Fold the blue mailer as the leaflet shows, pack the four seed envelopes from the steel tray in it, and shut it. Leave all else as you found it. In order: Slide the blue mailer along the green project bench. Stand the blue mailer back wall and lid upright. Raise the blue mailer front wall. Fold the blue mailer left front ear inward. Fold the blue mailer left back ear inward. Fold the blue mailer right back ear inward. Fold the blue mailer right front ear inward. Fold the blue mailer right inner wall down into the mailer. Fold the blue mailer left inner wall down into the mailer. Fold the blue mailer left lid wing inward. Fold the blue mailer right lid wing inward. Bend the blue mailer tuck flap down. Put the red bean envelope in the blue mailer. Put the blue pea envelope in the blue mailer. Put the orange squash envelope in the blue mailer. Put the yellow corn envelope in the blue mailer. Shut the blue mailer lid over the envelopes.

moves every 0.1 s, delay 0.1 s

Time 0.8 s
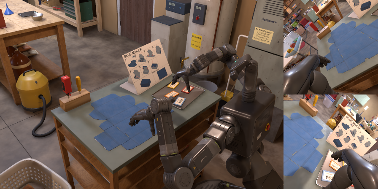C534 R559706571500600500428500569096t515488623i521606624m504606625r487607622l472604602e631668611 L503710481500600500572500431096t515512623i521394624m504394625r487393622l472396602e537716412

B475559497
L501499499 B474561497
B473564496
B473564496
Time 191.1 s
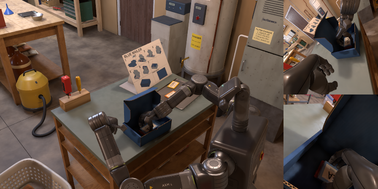C534 R508749530498600502431497572054t515511624i521579626m504580626r487579622l472575609e584695566 L466720484497599512474511404024t515473625i521434626m504434626r487433622l472431609e494714400

R502499501
hold
hold
R501499501
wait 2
Rt500507500i500496500m500498500
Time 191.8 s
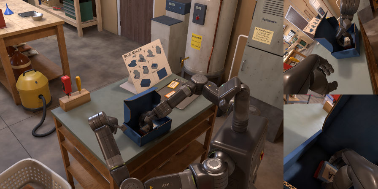C534 R508749530498600502431497572054t515511624i521579626m504580626r487578622l472575609e585695566 L466720484497599512474511404024t515473625i521434626m504434626r487433622l472431609e494714400

Rt499500500i500499500m500500501r500500501
Rt500499500i500501500m500501500r500501500l500501500
Rt500499500i500502500m500502500r500502500l500502500
Rt500498500i500503500m500503499r500503499l500503500
Rt500498500i500503500m500503500r500503500l500504500
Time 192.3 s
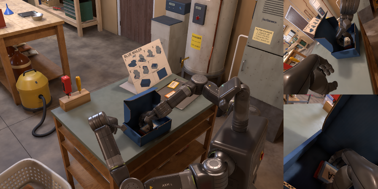C534 R508749530498600502431497572058t515509624i521581626m504582626r487580622l472577609e585695566 L466720484497599512474511404024t515473625i521434626m504434626r487433622l472431609e494714400

Rt500493500i500508500m500508500r500510500l500512500
Rt500489500i500513500m500513500r500515500l501515498
Rt500485500i500516500m500516499r500516499l501515496
Rt500490500i500512500r500512499l500511496
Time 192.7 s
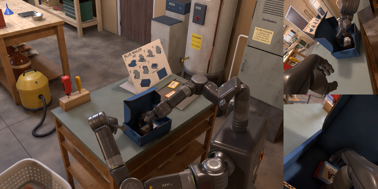C534 R508749530498600502431497572078t515500624i521593626m504593626r487593622l473591608e585695566 L466720484497599512474511404024t515473625i521434626m504434626r487433622l472431609e494714400

Rl499508497
Rr500503500l499504498
hold
hold
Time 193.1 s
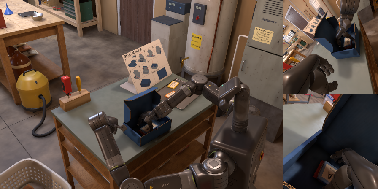C534 R508749530498600502431497572094t515492624i521602626m504601625r487602621l472600604e585695566 L466720484497599512474511404024t515473625i521434626m504434626r487433622l472431609e494714400

R502493500
R502481500
R502467499
R502459498
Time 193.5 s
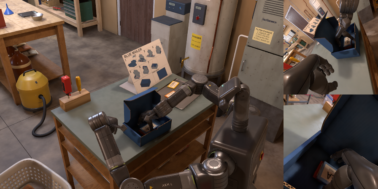C534 R509745530498600502431497572094t515492624i521602626m504601625r487602621l472601604e585693566 L466720484497599512474511404024t515473625i521434626m504434626r487433622l472431609e494714400

R507457496
R513459494e506478499
R525467492e511480503
R539478489e516483507
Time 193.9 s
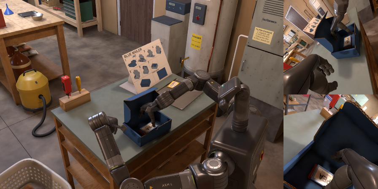C534 R512730528498600502431497572094t515492624i521602626m504601625r487602621l472601604e587685566 L466720484497599512474511404024t515473625i521434626m504434626r487433622l472431609e493714400

R550488489
R555493493e527486514
R555496503e536485517
R555496516e545488520
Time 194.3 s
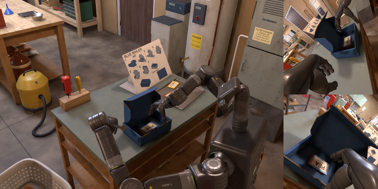C534 R530725525497600503431496572094t515492624i521602626m504601625r487602621l472601604e598679571 L466720484497599512474511404024t515473625i521434626m504434626r487433622l472431609e494714400

R554498526e552500525
R552498532e558508526
R547499535e560511522
R540500540e562516519
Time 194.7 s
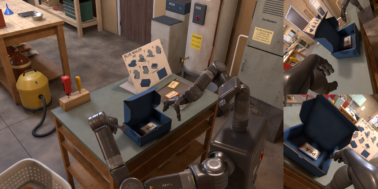C534 R549725535497600503431496572094t515492624i521602626m504601625r487602621l472601604e619680580 L466719484497599512474511404024t515473625i521434626m504434626r487433622l472431609e494714400

R527501546e560519515
R514503553e552521510
R505505557e542522506
R500504559500500500500e536523503
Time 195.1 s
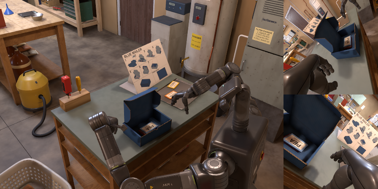C534 R558726554498600502431497572094t515492624i521602626m504601625r487602621l472601604e639688585 L466720484497599512474511404024t515473625i521434626m504434626r487433622l472431609e494714400

R500505559500499500500
R500505559
R501505559
R500505559
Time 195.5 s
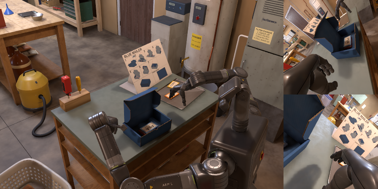C534 R557728576499600502430498571094t515492624i521602626m504601625r487602621l472601604e650695585 L466720484497599512474511404024t515473625i521434626m504434626r487433622l472431609e493714400

R500504559
R500504560
R500505559500499501500e502504500
R500505559e500500500
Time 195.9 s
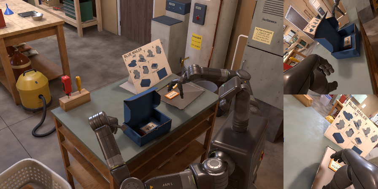C534 R556730599499600502430498571094t515492624i521602626m504601625r487602621l472601604e653698585 L466720484497599512474511404024t515473625i521434626m504434626r487433622l472431609e493714400

R500506555e495501501
R499509548
R499517535501500500500
R499524519
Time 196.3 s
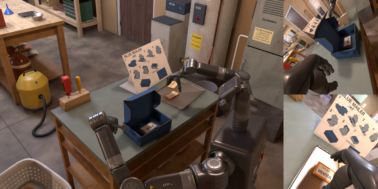C534 R556734620498600501429498571094t515492624i521602626m504601625r487602621l472601604e650699586 L466720484497599512474511404024t515473625i521434626m504434626r487433622l472431609e493714400

R500524507
hold
R500503499
hold
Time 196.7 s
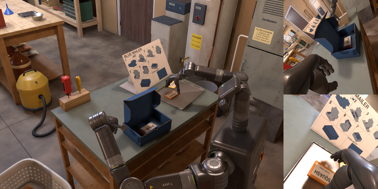C534 R556741624498600502429498571094t515492624i521602626m504601625r487602621l472601604e651701586 L466720484497599512474511404024t515473625i521434626m504434626r487433622l472431609e493714400

hold
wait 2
R500498498
hold
hold
